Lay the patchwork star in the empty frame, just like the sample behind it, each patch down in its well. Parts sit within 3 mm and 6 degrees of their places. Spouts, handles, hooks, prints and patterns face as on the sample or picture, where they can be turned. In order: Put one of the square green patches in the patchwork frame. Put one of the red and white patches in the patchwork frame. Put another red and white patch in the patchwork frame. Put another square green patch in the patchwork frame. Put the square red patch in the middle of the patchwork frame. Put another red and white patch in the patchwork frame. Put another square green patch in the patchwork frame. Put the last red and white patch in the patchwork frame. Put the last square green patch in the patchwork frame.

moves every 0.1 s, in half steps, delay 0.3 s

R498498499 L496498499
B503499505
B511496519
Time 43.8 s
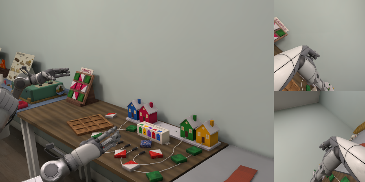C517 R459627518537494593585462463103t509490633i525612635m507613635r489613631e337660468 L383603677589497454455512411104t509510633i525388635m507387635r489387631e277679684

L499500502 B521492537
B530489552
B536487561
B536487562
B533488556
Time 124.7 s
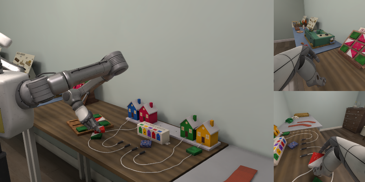C517 R433667635557581513520502402032t513517634i517584635m507548568r489546560e461579637 L321654736554579530552497415038t513486634i516412635m507453580r489457571e239565710

R437504580502486501500t501514498e415482570
R438506579502486501500t501514498
R438510579502486501500t501514498
R438512579502484501500t501514498
R444516573502486501500t501514498e424504542
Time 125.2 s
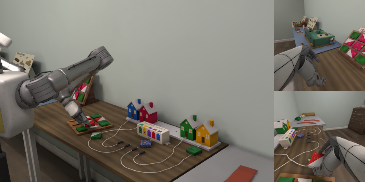C517 R416668657555581520532502405032t513517634i517584635m507548568r489546560e440578656 L321654736554579530552497415038t513486634i516412635m507453580r489457571e239565711

R450520565502488501500t501514498e423496537
R460522550502490501500t501514498e439508528
R469526537502492501500t501514498
R485526521502494501500t501514498
R495522507t501514498
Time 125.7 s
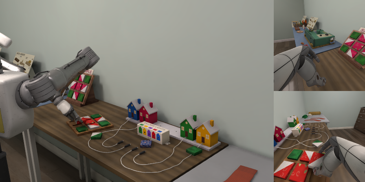C517 R402672675553581525541502409032t513517634i517584635m507548568r489546560e421580667 L321654736554579530552497415038t513486634i516412635m507453580r489457571e239565710

R500512500t501514498
Rt501514498
Rt501514498
Rt501514498
Rt501514498
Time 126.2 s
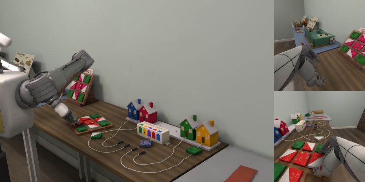C517 R399678680551581527544502410032t513517634i517584635m507548568r489546560e418584669 L321654736554579530552497414038t513486634i516412635m507453580r489457571e240565711

Rt501514498
Rt501514498
R503498495t501514498
Rt501514498
Rt501514498
Rt501514498
Rt500514498
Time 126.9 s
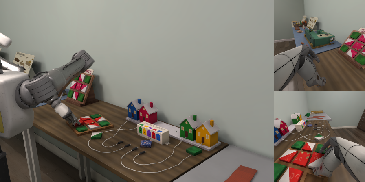C517 R399678680551581527544502410032t513517634i517584635m507548568r489546560e418584668 L321654736554579530552497414038t513486634i516412635m507453580r489457571e239565711

R499502497t500514498
R501508496t500514498
R502512497502500501500t500514498
R502512497t500514498
R501510498t500515498
R499508497t500515498
R499504497t500514498
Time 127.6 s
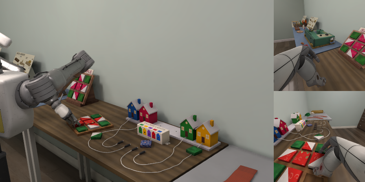C517 R399680679551581528544503410032t513517634i517584635m507548568r489546560e418586669 L321654736554579530552497414038t513486634i516412635m507453580r489457571e240565711

Rt500514498
Rt501515498
Rt501515498
Rt501515498
R501500498t500509499i500491499
Rt500501500i500498500
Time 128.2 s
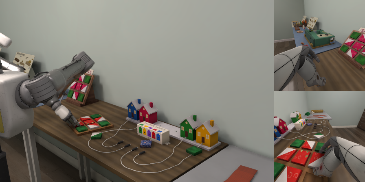C517 R399681679551581528544503410033t513517634i517584635m507548568r489546560e418586669 L321654736554579530552497414038t513486634i516412635m507453580r489457571e240565711

R501498498t500499500i500501500
R500498500
R499498502t500499500i500501500
Ri500501500
Rt500498500i500502500
hold
R501496498
R501490498m500500501r500500501
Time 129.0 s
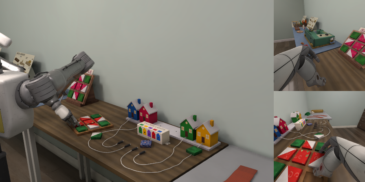C517 R399681680551581528544503410037t513515634i516587636m507548568r489546560e418586669 L321654736554579530552497414038t513486634i516412635m507453580r489457571e240565711

R501484496m500499506r500498505
R501476496m500498508r500497507
R501476498m500499508r500498507
R501486498m500500506r500499506
hold
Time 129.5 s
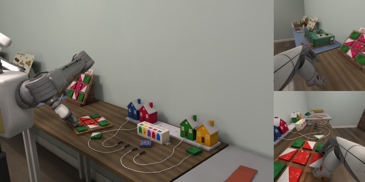C517 R399679680551581528544503410038t513513634i516588636m507548572r489545563e418584668 L321654736554579530552497414038t513486634i516412635m507453580r489457571e239565711

Rm500500502
Rr500500501
R501494496t500496500i500504500m500500501
R501486496t499493500i500507500
R502474497t499492500i500508500
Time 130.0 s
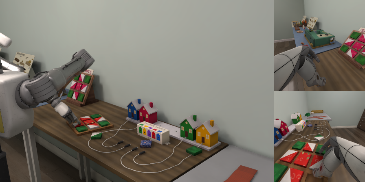C517 R399677680551581528544503410038t512513634i516588636m507547579r489543571e419583668 L321654736554579530552497414038t513486634i516412635m507453580r489457571e240565711

R509462494
R521452488
R543450474
R563454461501498498500
R582460452
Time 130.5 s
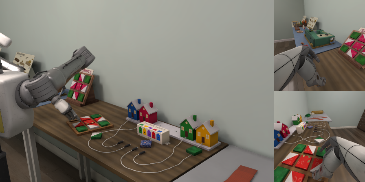C517 R401669679551581528544503410050t511505634i516597636m507547580r489543571e422577666 L321654736554579530552497414038t513486634i516412635m507453580r489457571e240565711

R590464448
R594472446498498499500
R595478444e570466434
R598480444499498497500e567468427
R598484444e566472422
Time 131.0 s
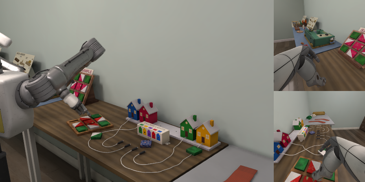C517 R422659667550581530546504411051t511505634i516597636m507547580r489543571e440565652 L321654736554579530552497414038t513486634i516412635m507453580r489457571e239565710

R596488442
R596488442499498497500
R599490442
R599494442501498498500
R598496444
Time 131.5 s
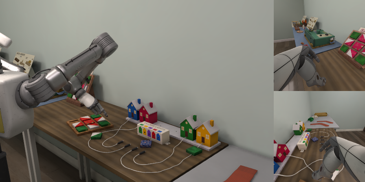C517 R450655651550581531549503413051t511505634i516597636m507547580r489543571e458558630 L321654736554579530552497414038t513486634i516412635m507453580r489457571e239565710

R598496444499498497500e549506383
R598496444e546514378
R599498442499498497500e540526369
R599500442e531534368
R599502442e522538367
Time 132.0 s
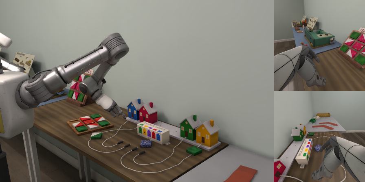C517 R473654638550581532550503414051t511505634i516597636m507547580r489543571e472557598 L321654736554579530552497414038t513486634i516412635m507453580r489457571e239565710

R599502442502498497500e510540370
R599504442e499534385
R597506441499498497500
R598506444499498497500
R598508444501498496500
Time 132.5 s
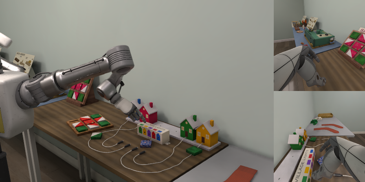C517 R499655624550580534552504415051t511505634i516597636m507547580r489543571e476566563 L321654735554579530552497414038t513486634i516412635m507453580r489457571e239565710

R596510442501498496500
R596512442
R596516442501498498500
R596520442501496498500
R596524442
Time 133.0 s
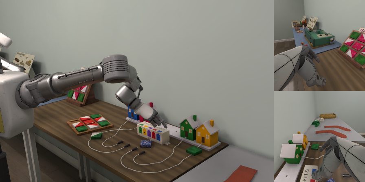C517 R524658609550579535553503415051t511505634i516597636m507547580r489543571e472571545 L321654735554579530552497414038t513486634i516412635m507453580r489457571e239565711

R595528444499498497500
R587534448
R575540455499498497500
R560542463
R540544474
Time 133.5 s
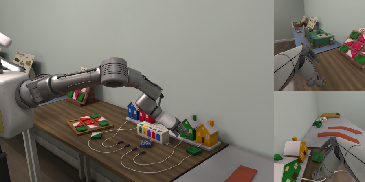C517 R549666595550579536555503417051t511505634i516597636m507547580r489543571e472573543 L321654735554579530552497414038t513486634i516412635m507453580r489457571e239565711

R523542484
R509532494e513520524
R501520498
R498508496500500500500
hold
